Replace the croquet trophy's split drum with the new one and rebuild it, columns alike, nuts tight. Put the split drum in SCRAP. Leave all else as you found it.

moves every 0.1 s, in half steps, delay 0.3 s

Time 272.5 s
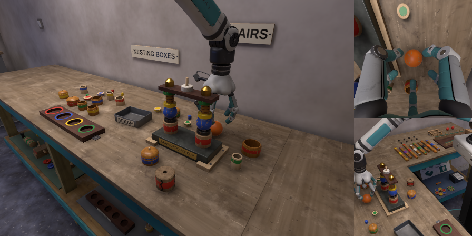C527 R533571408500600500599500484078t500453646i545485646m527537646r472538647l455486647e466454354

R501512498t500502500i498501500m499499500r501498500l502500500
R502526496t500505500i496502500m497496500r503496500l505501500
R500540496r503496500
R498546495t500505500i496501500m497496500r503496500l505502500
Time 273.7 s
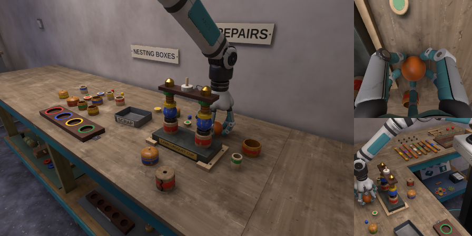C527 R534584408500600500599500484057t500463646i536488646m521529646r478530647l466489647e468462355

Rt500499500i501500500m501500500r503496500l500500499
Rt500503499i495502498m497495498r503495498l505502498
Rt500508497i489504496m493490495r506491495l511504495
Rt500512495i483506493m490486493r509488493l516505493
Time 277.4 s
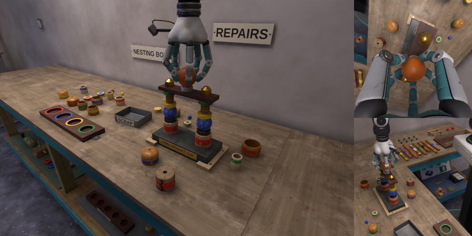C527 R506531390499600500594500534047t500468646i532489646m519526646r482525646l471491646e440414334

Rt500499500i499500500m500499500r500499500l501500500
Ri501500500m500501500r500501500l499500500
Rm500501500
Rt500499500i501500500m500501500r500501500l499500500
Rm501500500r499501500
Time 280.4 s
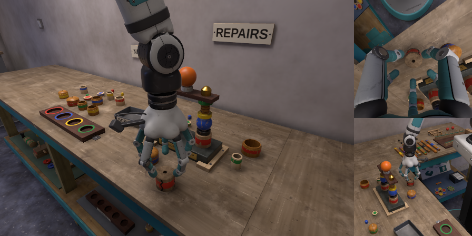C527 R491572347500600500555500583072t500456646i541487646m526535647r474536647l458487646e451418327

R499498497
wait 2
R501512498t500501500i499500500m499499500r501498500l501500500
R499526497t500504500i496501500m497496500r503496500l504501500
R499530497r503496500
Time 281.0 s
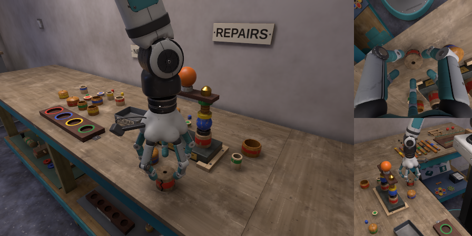C527 R491573347500600500554500584072t500456646i541487646m526535647r474536647l458487646e452419327

R501526498t500504500i496501500m497496500r503496500l504501500
R499516497t500504500i496501500m497496500r503496500l504501500
Rt500504500i496502500m497496500r503496500l504501500
Rt500504500i496502500m497496500r503496500l504501500
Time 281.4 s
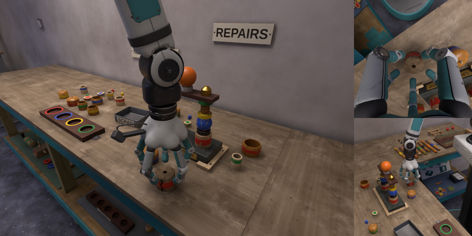C527 R491578347500600500555500584065t500459646i539487646m524533647r476533647l461487646e455422329

Rt500504500i496502500m497496500r503496500l504501500
Rt500504500i496501500m497496500r503496500l504501500
Rt500504500i496501500m497496500r503496500l504502500
Rt500504500i496501500m497496500r503496500l504502500
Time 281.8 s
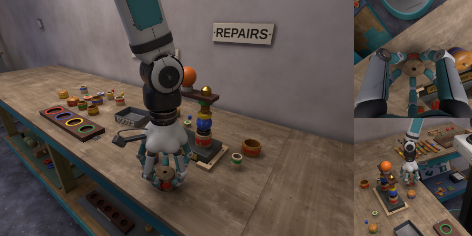C527 R491580347500600500555500584055t500464646i535489646m520528647r479528647l465489646e456423329

Rt500499500i496501500m500499500r503496500l504502500
Ri501500500m501500500r501500500l504501500
Rt500503499i497501499m497496498r503497498l503501499
Rt500508498i491503497m493491496r506492496l508502497
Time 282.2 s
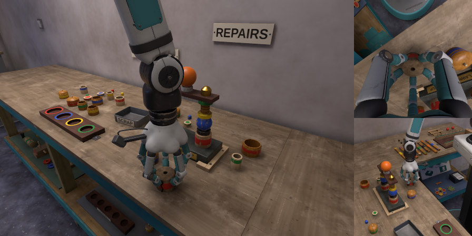C527 R491580347500600500555500584046t500468647i530490647m518525647r482524647l470490647e456423329

Rt500511496i485505494m490487493r508488493l512504494
R499496497r509488494l513504494
R499478497500498500500
R498454499m492488494
R499416502500494500500
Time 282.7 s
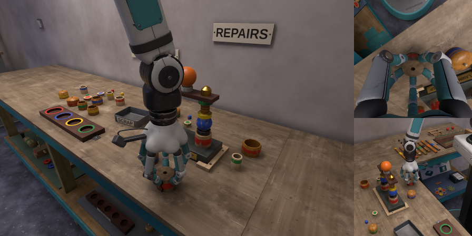C527 R491580347500600500555500584043t500468646i529490647m517524646r483523646l472491646e456423329

R498384506500488500500
R490370518500486500500
R483374534500484500500
R473390558500482500500
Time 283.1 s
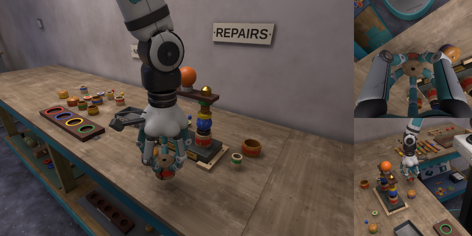C527 R491567347500600500551500586043t500468646i529490646m517524646r484523646l472491646e449417326

R464410585499480502500
R455442605499478502500
R450472618500478500500
R448498621502476501500
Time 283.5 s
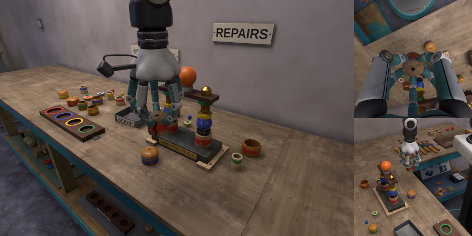C527 R486542357501600500540500592043t500468646i529490646m517524646r484523646l472491646e429405319

R445516622501474503500
R446530621502474501500
R447538619502476501500
R448546615502478501500
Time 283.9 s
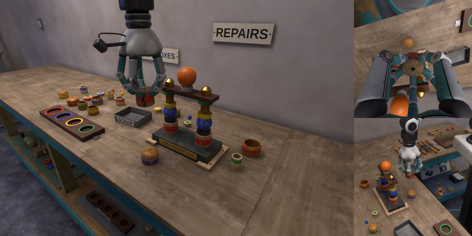C527 R475537382501600499524500597043t500468646i529490646m517524646r484523646l472491646e424405325

R449552613502478501500
R450556611502480501500
R453560608502482501500
R457562599502486501500
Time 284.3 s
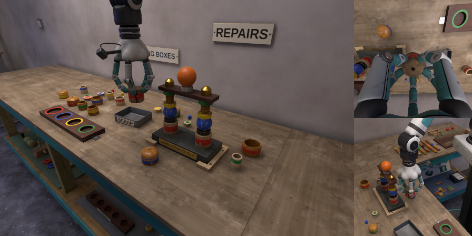C527 R464545408500600499506501600043t500468646i529490646m517524646r484523646l472491646e426412342

R462558584503488499500
R471550564503490499500
R479540543502494501500
R490530524502496501500
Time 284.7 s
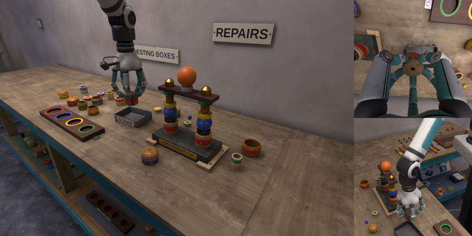C527 R454558431500600499494501600043t500468646i529490646m517524646r484523646l472491646e426425360

R496520509
R497510501
R499504497502500501500
hold
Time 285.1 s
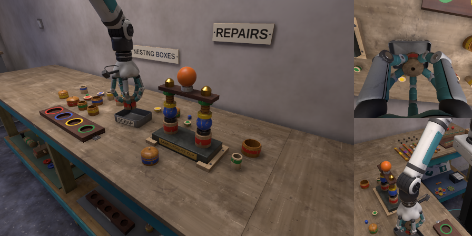C527 R450566440500600499489501599043t500468646i529490646m517524646r484523646l472491646e425434369

hold
hold
R498512495
R496528494t500510496i487506494m493488494r508489494l512504495
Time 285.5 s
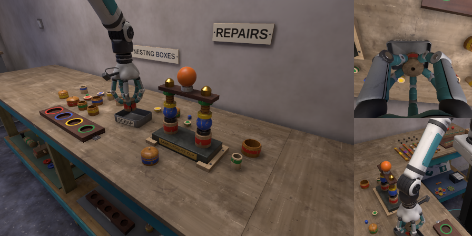C527 R450568440500600500489500599043t500468646i529490646m517524646r484523646l472491646e425435370

R498542495
R499546497
R499536497
R499522497
